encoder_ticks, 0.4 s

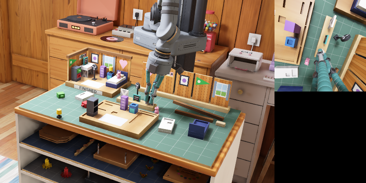R joints -54 4 38 127 -31 25 73, 366 308 54, 7 -16 -98, -11 -98 15, 11. Torso joints 837. Base. Camera 1374 1336 681, -62 -68 -38, -76 65 7
1433,2096,2477,3492,1690,2333,2883,11,837,0,0,2048

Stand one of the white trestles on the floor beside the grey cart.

1439,2088,2433,3492,1718,2380,2830,8,837,0,0,2048
